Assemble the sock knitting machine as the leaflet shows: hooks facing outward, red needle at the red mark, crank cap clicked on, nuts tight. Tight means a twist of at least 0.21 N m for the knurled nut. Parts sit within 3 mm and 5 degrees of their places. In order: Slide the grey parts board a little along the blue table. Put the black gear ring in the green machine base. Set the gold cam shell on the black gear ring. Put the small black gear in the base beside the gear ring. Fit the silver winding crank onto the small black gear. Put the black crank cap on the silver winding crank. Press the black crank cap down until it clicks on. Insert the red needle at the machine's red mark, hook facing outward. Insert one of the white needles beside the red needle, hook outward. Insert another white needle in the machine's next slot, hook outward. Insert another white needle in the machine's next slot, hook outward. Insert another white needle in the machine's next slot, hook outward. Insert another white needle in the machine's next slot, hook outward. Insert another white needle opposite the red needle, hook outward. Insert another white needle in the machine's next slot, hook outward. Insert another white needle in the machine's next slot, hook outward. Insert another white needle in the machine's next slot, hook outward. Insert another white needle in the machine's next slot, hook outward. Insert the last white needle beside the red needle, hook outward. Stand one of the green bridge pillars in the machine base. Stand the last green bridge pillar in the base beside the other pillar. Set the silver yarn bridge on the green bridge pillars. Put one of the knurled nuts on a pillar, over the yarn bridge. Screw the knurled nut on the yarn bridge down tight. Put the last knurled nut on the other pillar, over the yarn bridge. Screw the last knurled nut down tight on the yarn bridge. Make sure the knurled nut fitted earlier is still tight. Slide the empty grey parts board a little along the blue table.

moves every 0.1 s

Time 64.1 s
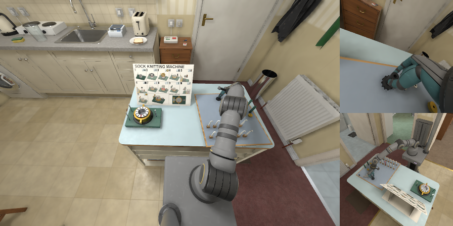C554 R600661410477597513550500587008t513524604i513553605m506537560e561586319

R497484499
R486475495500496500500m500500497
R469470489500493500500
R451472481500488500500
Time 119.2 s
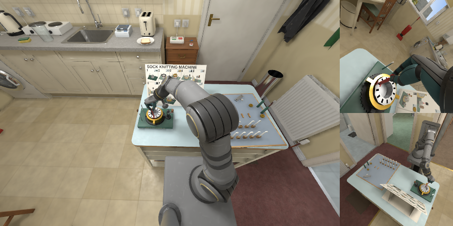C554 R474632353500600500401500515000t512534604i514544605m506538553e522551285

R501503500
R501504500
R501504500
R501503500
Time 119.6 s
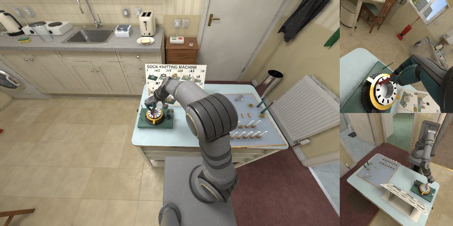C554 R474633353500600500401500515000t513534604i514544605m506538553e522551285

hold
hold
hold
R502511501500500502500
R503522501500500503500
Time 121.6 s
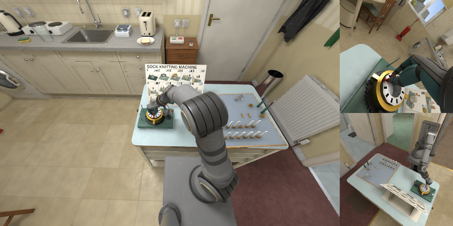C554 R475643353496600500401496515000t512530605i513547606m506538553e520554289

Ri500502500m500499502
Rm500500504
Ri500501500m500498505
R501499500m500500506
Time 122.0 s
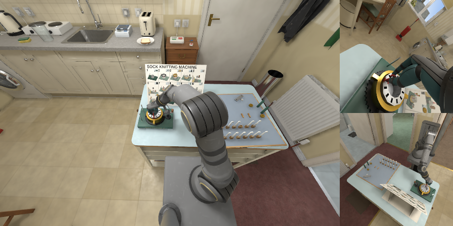C554 R475643353496600500401496515000t512530605i513549606m506536558e520554289

hold
R501494500
R502485500m500500502
R508479502500502500500
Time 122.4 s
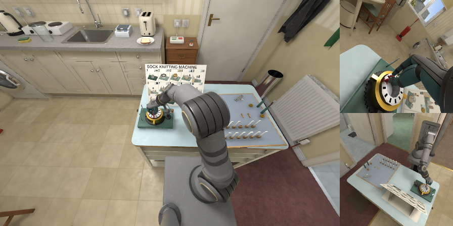C554 R475641353496600500401496515001t512530605i513549606m506537562e520553288

R520479503500504500500
R539485506500508500500
R558493509500513499500
R573499511500516499500
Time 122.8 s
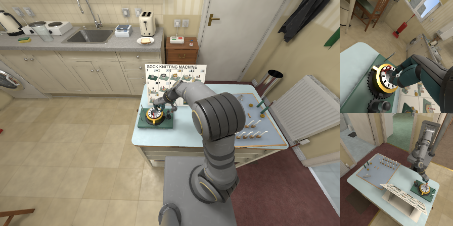C554 R488636355497600501403497525001t512530605i513549606m506537562e525550285

R579502511499518499500
R582503511499519500500
R583503510499519500500
R584503509500519499500
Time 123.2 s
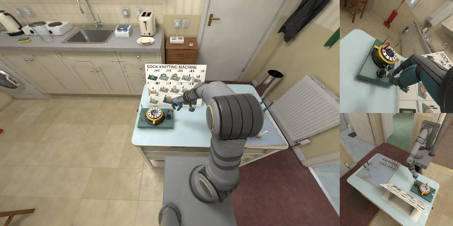C554 R514637358497600501411497545001t512529605i513549606m506537562e532548284

R584502507500519499500e511500504
R584502506500519499500
R583503504499519499500
R584503503499520499500
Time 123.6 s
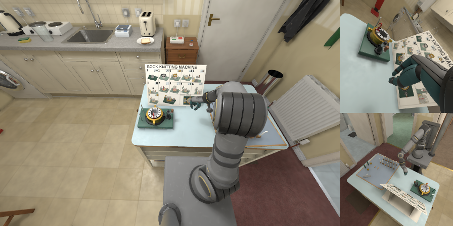C554 R541638360498600501422498563001t512529605i513549606m506537562e536549286

R584503501500520499500
R584503498500520499500
R583503496500520499500
R583503494499520499500e516512523
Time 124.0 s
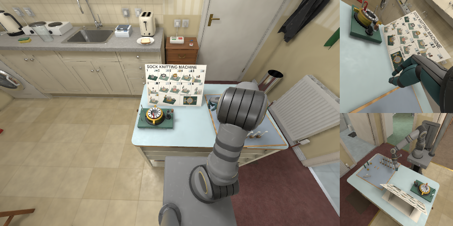C554 R568639359498600501438498579001t512529605i513549606m506537562e541551291

R583503492499520499500e519514524
R582503490500520499500e522516524
R582503488500520499500
R582503486500520499500
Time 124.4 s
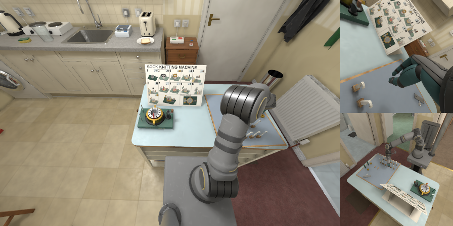C554 R595640356499600501458499591001t512529605i513549606m506537562e548556299

R582503485500520499500
R582503483500520499500
R581503482500520499500e539526512
R579504481499519499500e540528510
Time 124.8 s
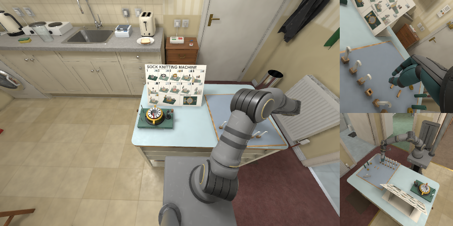C554 R622641350499600500479499598001t512529605i513549606m506537562e560564304

R575505481499519500500e540529506
R562508484500516500500e536527502
R544514489500511499500
R525514494500506499500
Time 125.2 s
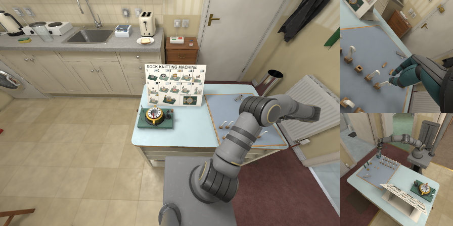C554 R641644345499600500495500600001t512529605i513549606m506537562e572572306

R511510498500503499500
R504505499
hold
hold
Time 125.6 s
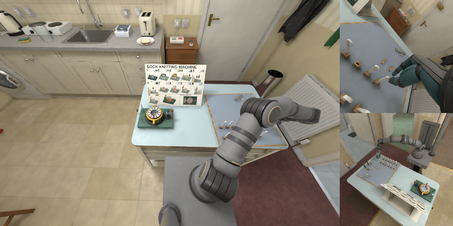C554 R643646345500600500497500600001t512529605i513549606m506537562e574575306

hold
R500505500t500498500i499502500
R499510500
R499515500i500502500
R500515500
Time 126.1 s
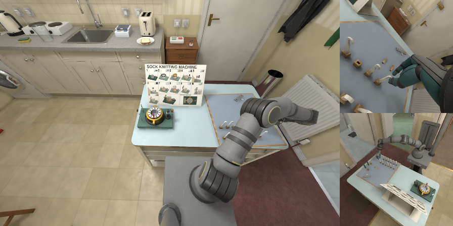C554 R643648345500600500497500600003t512528605i513551606m506537562e574575306

R500511500
hold
hold
hold
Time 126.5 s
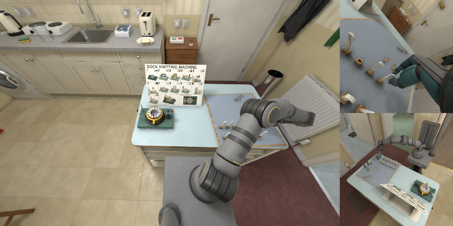C554 R643651345500600500497500600004t512528605i513551606m506537562e575576306

hold
Rt501506500i501494500
hold
Rt500506500i500493500
Rt500506500i500494499
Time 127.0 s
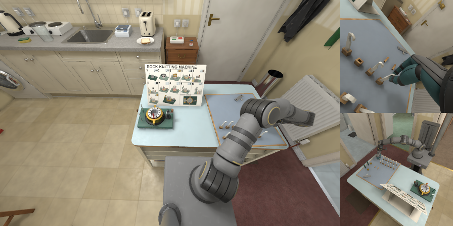C554 R643651345500600500497500600000t513533605i513546606m506537562e575576306

R500495500t500504498
R500486500t501508497i501492497m500500498
R499477502500501500500t501508496i502491496m500500497
R496470504t501510497i502490497
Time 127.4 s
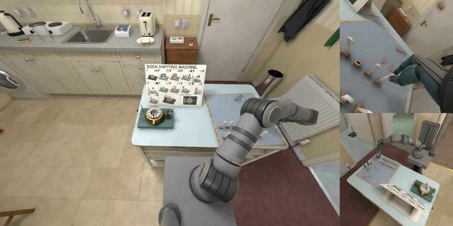C554 R643647345500600500497500600000t513534604i514544605m506537560e574575306

R486469513500504500500m500500497
R471470526500507500500
R456475539500511500500t501509497m500500497e454476506
R444481548500513500500e446477506
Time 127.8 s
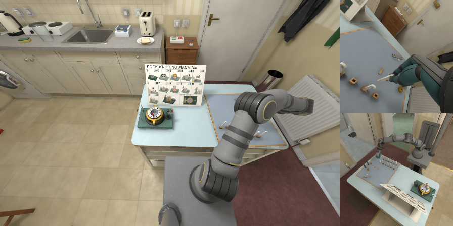C554 R633638353500600500505500600000t512533605i515543606m506537557e566568306

R437486552500515500500e442480504
R433489552500516500500t502510497i501492497m500500498e442483500
R430489550500517500500e443487497
R428489547500517500500e443491496
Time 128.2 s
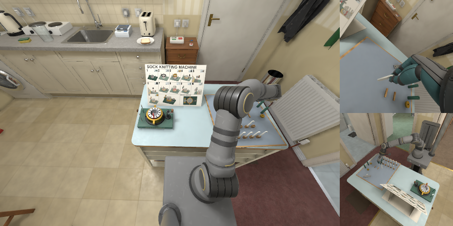C554 R612634370500600500523500597000t512532605i515542605m506537555e547563307

R425489543500517500500i500494497m500501498e442496494
R423490538500517500500e440501493
R420490532500518500500e437507491
R418489525500518500500e433513489
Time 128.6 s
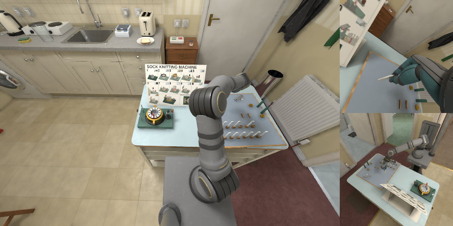C554 R587631382500600499542501591000t512532605i514542605m506538553e528562305

R416489518501518500500e431519485
R414489510501518500500e430525480
R414489502501518500500e433529475
R414489495500517500500e438532470
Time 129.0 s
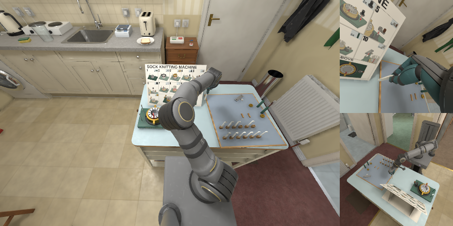C554 R559627385500600500559500580000t512532605i514542605m506538553e506569299

R415489488500517500500t503512496i501495498
R416490481500517500500
R418491476500516500500
R419491472499516501500e466530462
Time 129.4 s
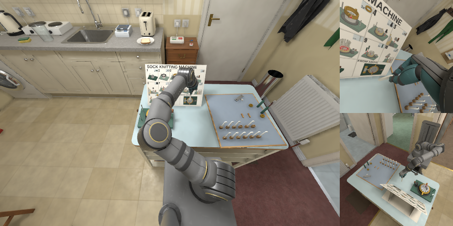C554 R532624380500600501573499568000t513532605i514542605m506538553e489579287

R421492468499515501500
R422493465499515501500
R423495463499515500500
R424497461499515500500
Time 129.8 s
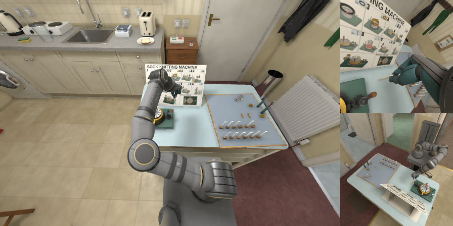C554 R506622368500600501583499555000t513532605i514542605m506538553e481587275

R426503461499514500500e490519476
R429510461499513501500e492518479
R441519467498511501500e494519484
R459527476498508501500
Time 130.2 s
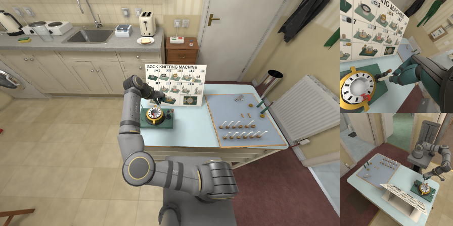C554 R484624357500600501590499543000t513532605i514542605m506538553e478593268

R477527486
R490519494
R497509498499501501500
hold
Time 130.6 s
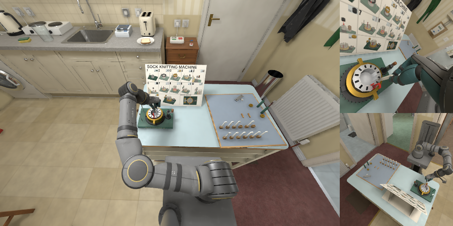C554 R480630354500600500592500540000t513532605i514542605m506538553e477597266

Rt503512496i501496499
hold
hold
hold
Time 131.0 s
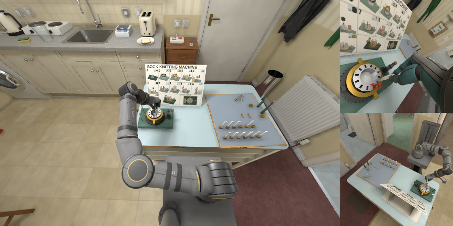C554 R480631354500600500592500540000t513534605i515544606m506538553e477597266

R501499501i500493497
hold
hold
hold
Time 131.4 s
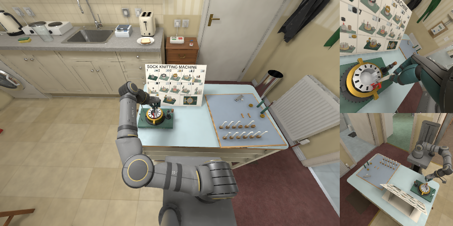C554 R480631354500600500592500540000t513535605i514544606m506538553e477597266

R502500500500497500500
R503501498500494500500
R502502498500494500500
R502502499
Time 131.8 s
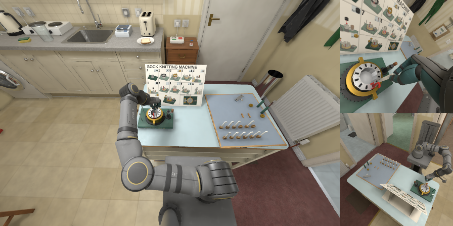C554 R480631354500600500589500545000t514535605i514544606m506538553e477597264

R501503500
R501503501
R501503500
R501503500
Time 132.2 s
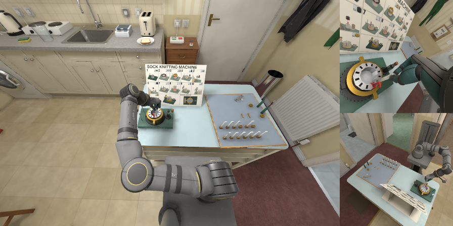C554 R480632354500600500589500545000t514535605i514544606m506538553e477597264

R501504500
R501504501
R501503501
hold
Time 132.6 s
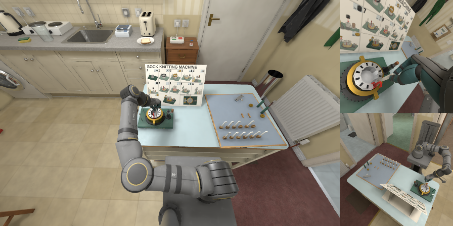C554 R480633354500600500589500545000t514535605i514544606m506538553e476597264

hold
hold
R500511501499500499500
R500522501
R500528501499500498500
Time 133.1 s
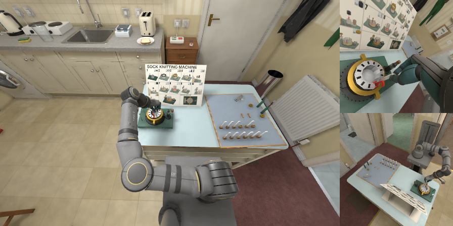C554 R480637354501600499589500545000t514535605i514544606m506538553e476599264

R500525501
R500517501
Rt501510496
hold
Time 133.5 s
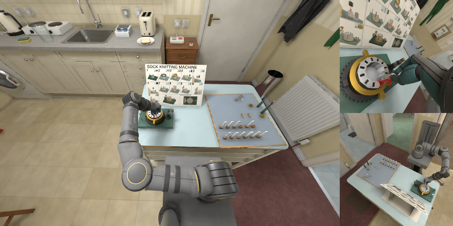C554 R480643354502600499589499545000t513535604i514545606m506538553e476601264

hold
hold
Rt501504499i501496499
Rt500500501i500499500
Rt500499500i500501500
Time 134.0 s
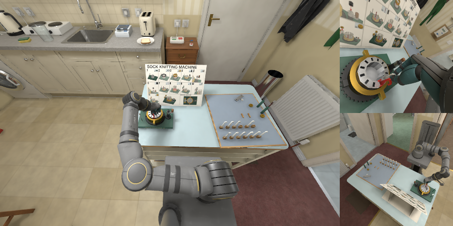C554 R480643354502600499589499545000t513534605i514546606m506538553e476601264

Rt500499499i499501499
Rt501498499i500502499
Rt500497500i499503500
Rt500497500i499504500
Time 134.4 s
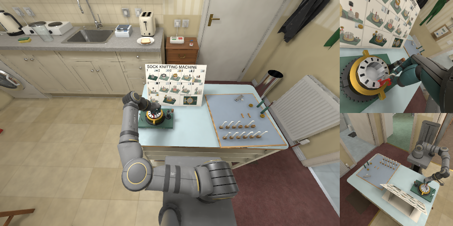C554 R480643354502600499589499545000t513532604i513548605m506538553e476601264

Rt500497500
Rt500497500i500501500
hold
R501494500t500497500e500501499
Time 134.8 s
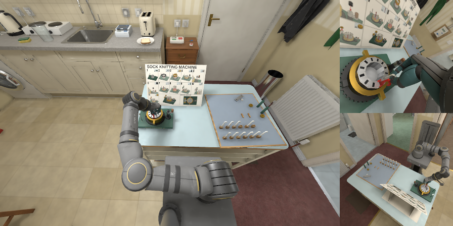C554 R480643354502600499589499545000t513531604i513550606m506538553e476601264

R501485500t501496501e500498502
R508479503500498500500
R520480509500497500500t500499501m500500502
R538486517500494500500t500501500m500498503
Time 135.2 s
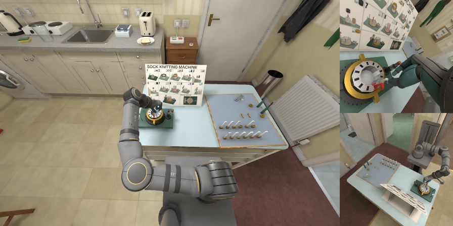C554 R483637355502600499588499547003t513528605i513550606m506538554e476600264

R555493525500491500500m500499506
R568498529500489500500t499501500m500500504e504486515
R575501531500488500500m500500502e505485520
R579502531500487500500m499500502e508481526
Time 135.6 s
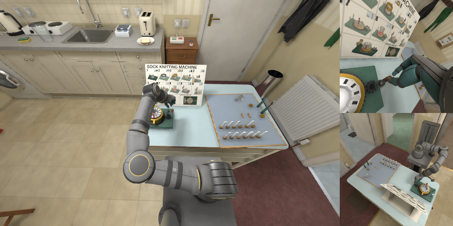C554 R504636364501600499582500558002t513529605i513550606m506536558e477595269

R580502530500486500500e511478531
R581503527501486500500m500500502
R582502525501486500500m500500502
R583503521501486500500m500500502
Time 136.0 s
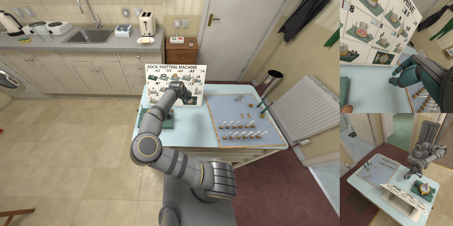C554 R530637373501600499572500570001t512529605i513550606m505536561e482587279

R584502518501485500500e538459540
R585503513501485500500e547457539
R586502507501485500500e557455536
R586502501501484500500e567453530
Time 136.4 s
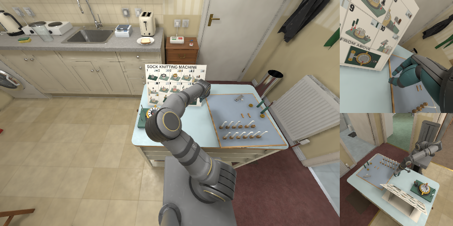C554 R557639377501600499559501581001t512529605i513550606m505536562e496573292

R585502494501484500500e574456524
R584502487501484500500e577462516
R582501480501484500500e576470511
R580501473501484500500e570479507
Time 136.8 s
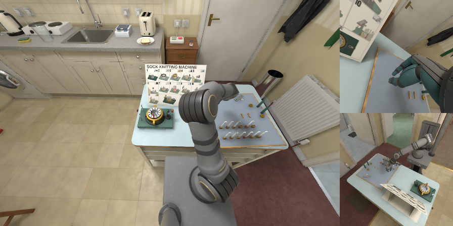C554 R583640373500600499543501590001t512529605i513550606m505536562e520560300

R577501467501483500500e563488506
R574502461501484500500e557496506
R572502456501484500500e553502507
R569502451500485500500e551507507
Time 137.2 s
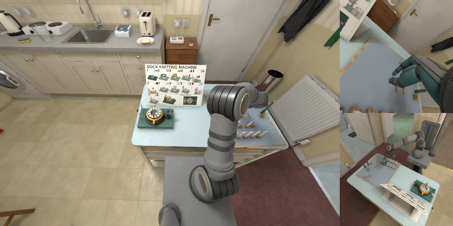C554 R607640360500600500527500596001t512529605i513550606m505536562e539558302

R567502448500485500500e551511507
R564502445500485500500e552514505
R563503443500485500500e554517503
R560504442500486500500e555520499
